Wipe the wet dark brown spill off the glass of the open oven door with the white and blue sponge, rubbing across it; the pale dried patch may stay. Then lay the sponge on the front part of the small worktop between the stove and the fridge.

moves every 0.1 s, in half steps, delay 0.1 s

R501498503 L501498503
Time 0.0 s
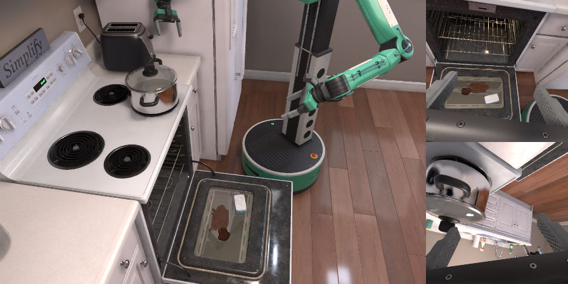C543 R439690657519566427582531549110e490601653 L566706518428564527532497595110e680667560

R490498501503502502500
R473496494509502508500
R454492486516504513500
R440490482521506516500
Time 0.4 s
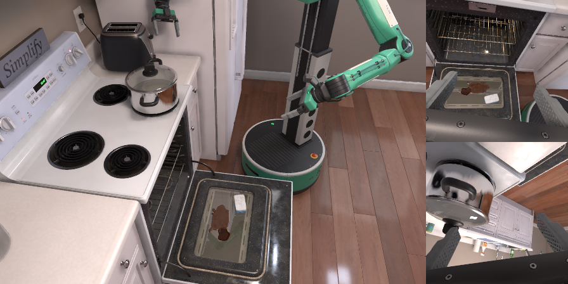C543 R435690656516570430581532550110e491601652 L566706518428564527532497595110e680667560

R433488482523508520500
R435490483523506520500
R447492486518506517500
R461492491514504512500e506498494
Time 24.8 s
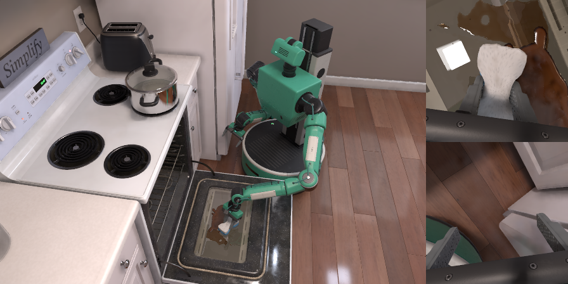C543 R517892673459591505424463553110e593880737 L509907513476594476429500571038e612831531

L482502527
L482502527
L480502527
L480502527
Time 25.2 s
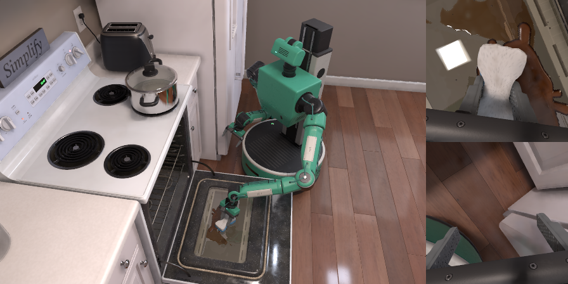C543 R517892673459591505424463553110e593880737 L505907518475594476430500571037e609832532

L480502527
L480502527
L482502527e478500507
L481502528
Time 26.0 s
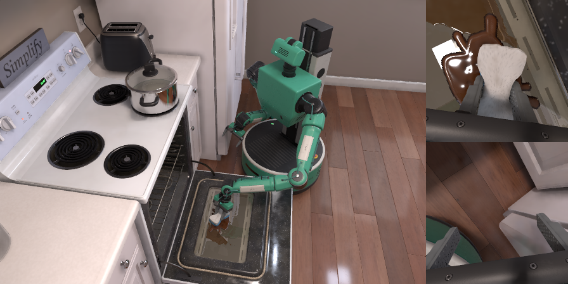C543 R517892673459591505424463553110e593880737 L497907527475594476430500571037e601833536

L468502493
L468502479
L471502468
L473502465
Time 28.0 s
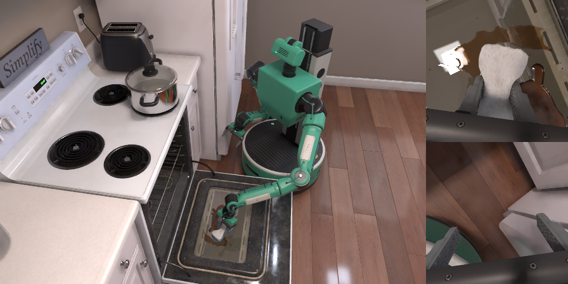C543 R517892673460591505424463553110e593880737 L502907500475594476430499571037e602830533

L528502476
L529502474
L529502474
L529504474
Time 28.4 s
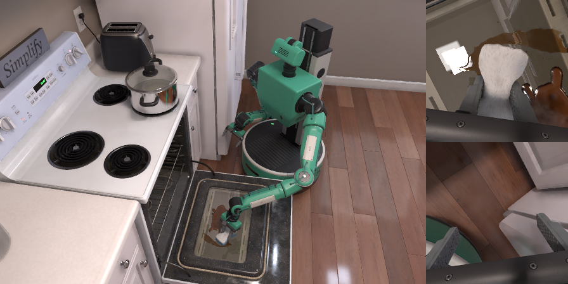C543 R517892673460591505424463553110e593880737 L507907495475594476430499571037e607829532

L529504474
L529502474
L529504474
L529504474
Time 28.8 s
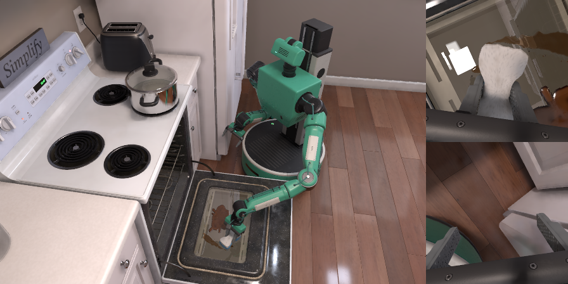C543 R517892673459591505424463553110e593880737 L513906490475594476430499571037e611829530

L528504476
L528504476
L528502476
L527502477
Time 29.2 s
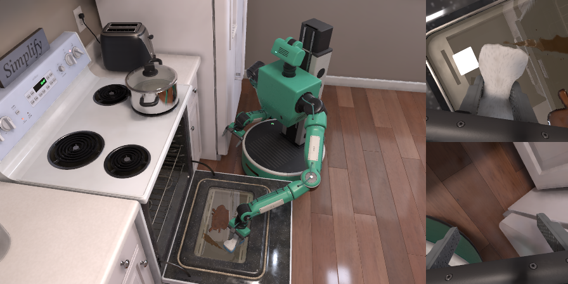C543 R517892673459591505424463553110e593880737 L518907485475594476430499571037e614828529

L519504486
Le499494497
hold
hold
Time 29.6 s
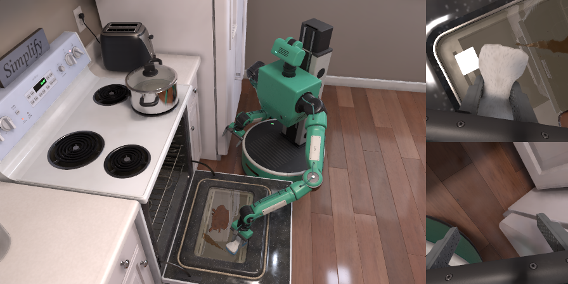C543 R517892673459591505424463553110e593880737 L520906482475594476430499571037e616827528

hold
L488502489
L472502481
L463502480
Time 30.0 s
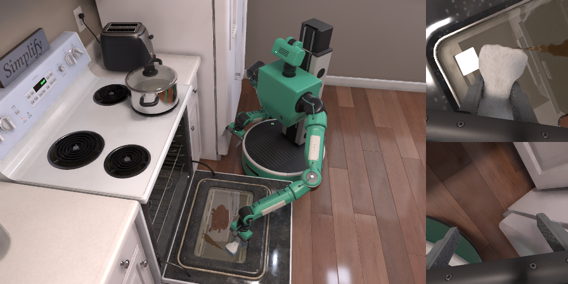C543 R517892673459591505424463553110e593880737 L519907481475594476429500571037e615827528

L461502479
L460502481
L461502486
L464502500
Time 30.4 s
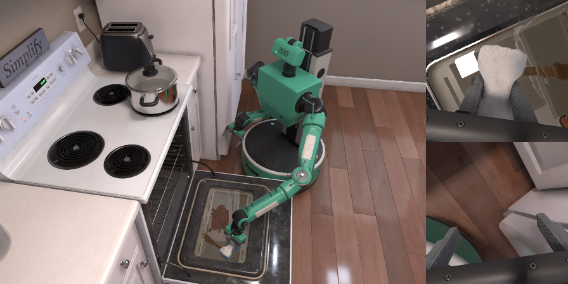C543 R517892673459591505424463553110e593880737 L511907476476594476430500571037e603827532

L468502512
L471502522
L475502524
L475502527
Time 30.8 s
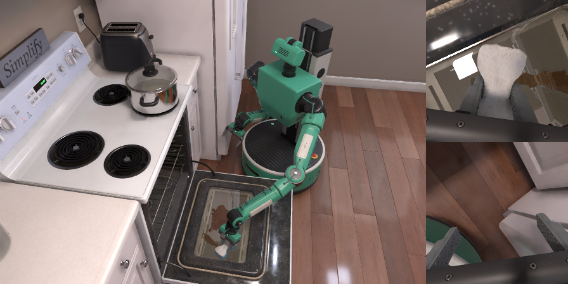C543 R517892673459591505424463553110e593880737 L505907478476594476429500571037e595827535

L477502528
L477502528
L477502528
L477502528
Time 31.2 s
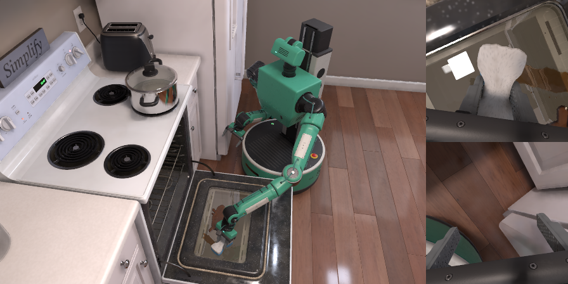C543 R517892673459591505424463553110e593880737 L500907483476594475429500571037e592827537

L477502528
L477502528
L477502528
L477502528
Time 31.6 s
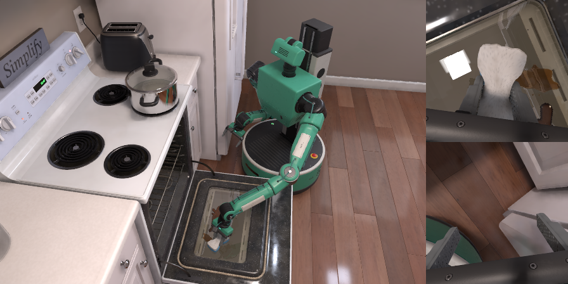C543 R517892673459591505424463553110e593880737 L495907487476594475429500571037e589828538

L477502528
L477504528
L478504526
L480502527
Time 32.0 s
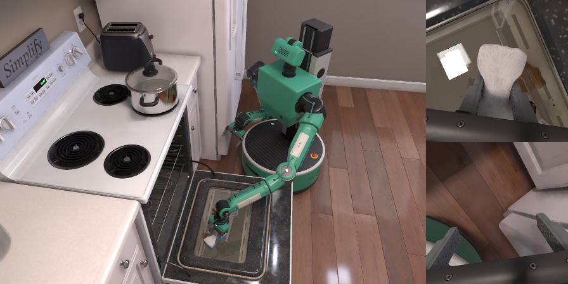C543 R517892673459591505424463553110e593880737 L490907492476594475429500571037e585828541

L478502529
L477502528
L477502528
L477502528
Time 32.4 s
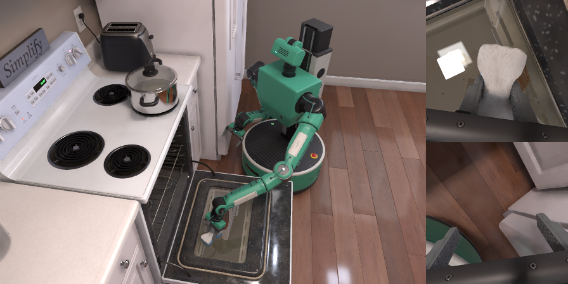C543 R517892673459591505424463553110e593880737 L486907497476594475429500571037e582828543

L479500524
L483486522
L488468518
L498436513500500500500e517472471
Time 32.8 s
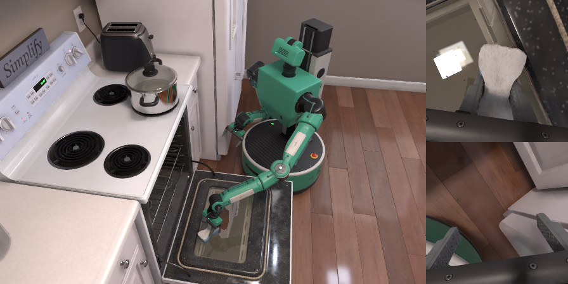C543 R517892673460591505423463553110e593880737 L482905501476594476430500571037e579828545

L509410511500502500500
L526400519500504500500
L538400530500506500500
L544398534499508502500
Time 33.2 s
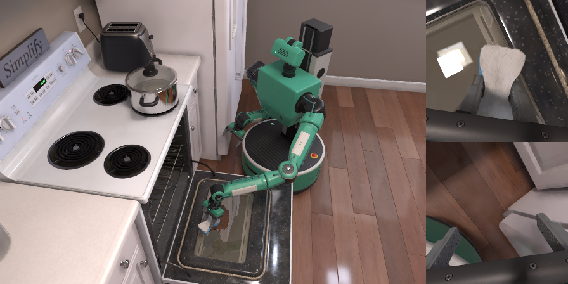C543 R517892673460591505423463553110e593880737 L484887505475594476431500572037e586821537

L545398537499508502500
L545402537500506500500
L543402536500506500500
L543400536500508500500
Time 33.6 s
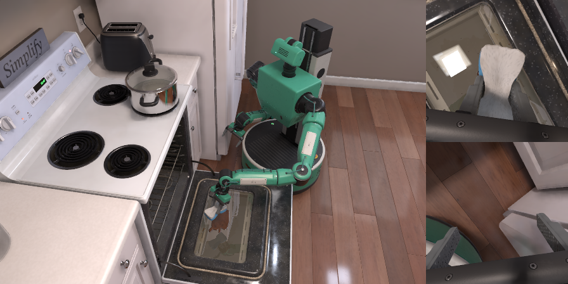C543 R517892673460591505423463553110e593880737 L493867512473593476435500576037e600815528

L545400537500508500500
L544406534499506502500
L539416531500506500500
L529430524500506500500e519470489
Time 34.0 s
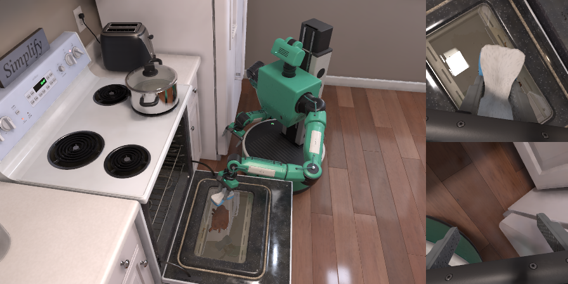C543 R517892673459591505424463553110e593880737 L503847520470593477439500579037e609808523

L520450520e513474492
L512474511
hold
hold
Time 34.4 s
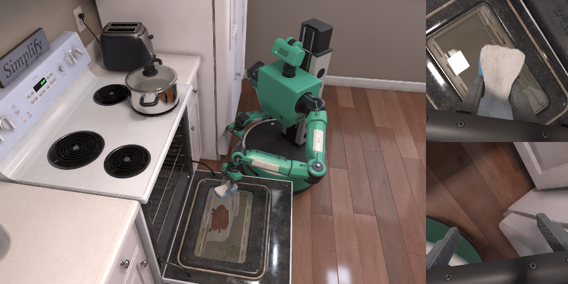C543 R517892673459591505424463553110e593880737 L506838523470593478440500580037e613803521

hold
hold
hold
hold
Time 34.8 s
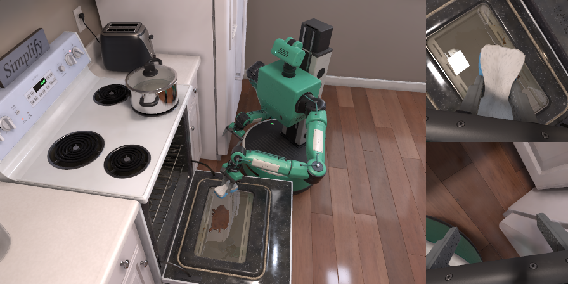C543 R517892673459591505424463553110e593880737 L506838523470593478440500580037e613803521

L497496501
hold
hold
hold
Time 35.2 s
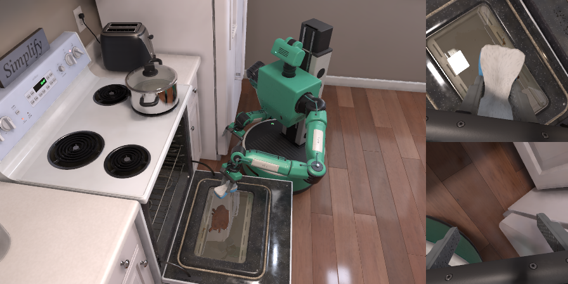C543 R517892673460591505424463553110e593880737 L506838522470593478440500580037e612803521

L491522499498496499500
L479550496498488499500
L467576492501482498500
L459590490503480499500
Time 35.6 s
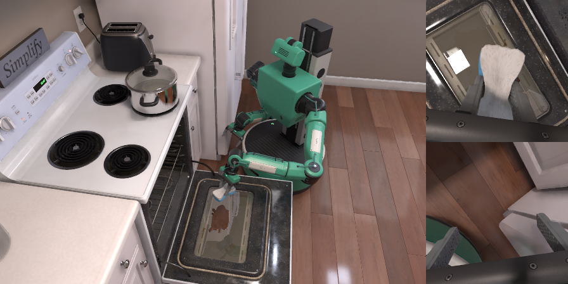C543 R517892673460591505424463553110e593880737 L503846521472593476436500577037e610805522

L456598490500478500500
L454600489500476500500
L454598489500476500500
L454600489500478500500
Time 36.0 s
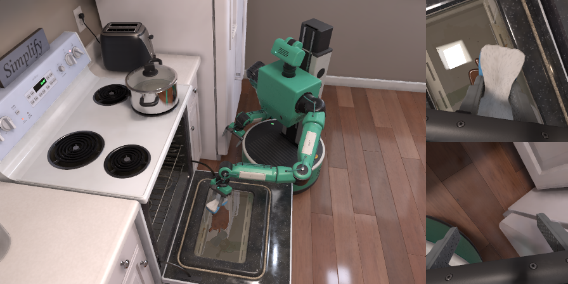C543 R517892673459591505424463553110e593880737 L493867519477594473424500565037e600814528

L454602489500478500500
L457598488500478500500
L462594492500480500500
L470588495500484500500
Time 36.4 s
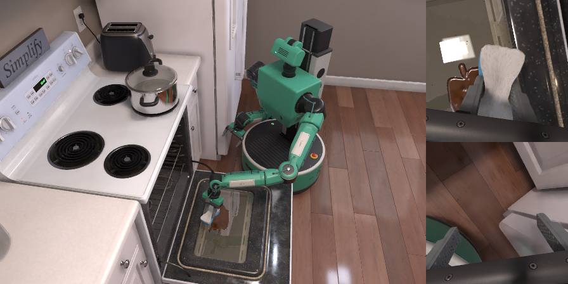C543 R517892673460591505424463553110e593880737 L484889516482594471414500552037e587823537

L483574496500490500500
L492560497
L498540492
L498524484
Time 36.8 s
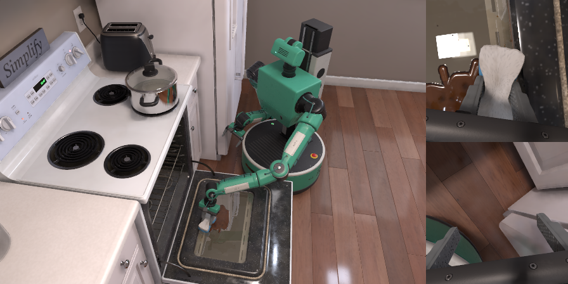C543 R517892673460591505424463553110e593880737 L481905515485594470411501546037e578829546

L496512481
L497508476
L497504472
L497502472
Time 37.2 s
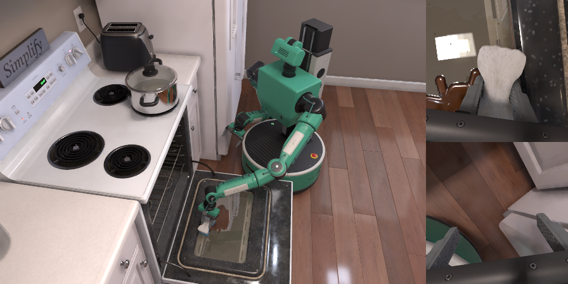C543 R517892673460591505424463553110e593880737 L480907511484594470412500547037e575829549

L496502473
L496502473
L496502473
L498500474
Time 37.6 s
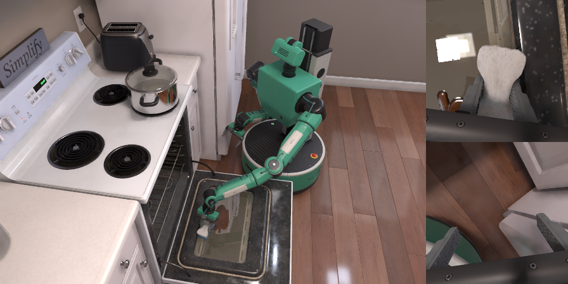C543 R517892673460591505424463553110e593880737 L479907506484594470412500547037e571828551

L498488477
L499470483
L504440493499502502500
L511412505499506502500e550474439
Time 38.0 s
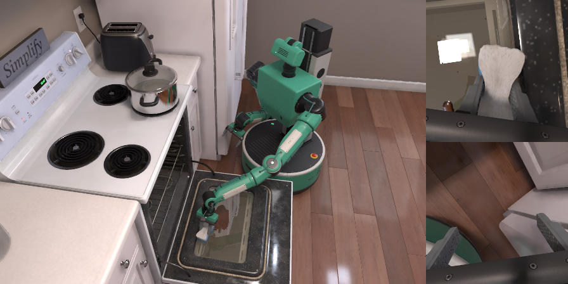C543 R517892673460591505423463553110e593880737 L478903501485594470412500547037e569825553

L525400517499512502500e569468428
L538396530499518502500
L549400538500520500500
L551398539500522500500
